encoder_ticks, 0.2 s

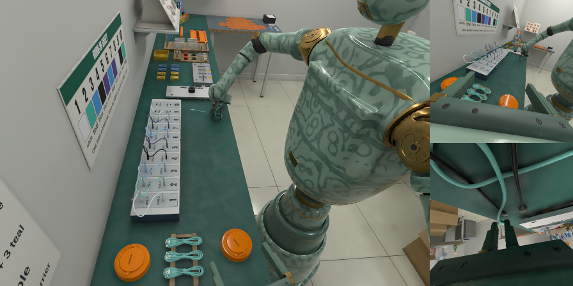R joints 54 72 -98 91 77 -105 5, 265 -607 29, -30 -69 -66, 92 -39 -2, 14. L joints 3 52 4 94 157 -92 123, 409 312 227, 22 -95 -21, -97 -23 -1, 110. Torso joints 383. Base. Camera 532 495 717, -17 -73 -66, -99 15 9
2668,2867,931,3084,2924,859,2108,14,2079,2641,2095,3114,3833,996,3449,110,383,0,0,2048

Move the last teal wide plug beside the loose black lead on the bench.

2661,2859,929,3074,2920,869,2111,0,2079,2641,2095,3114,3833,996,3449,110,383,0,0,2048
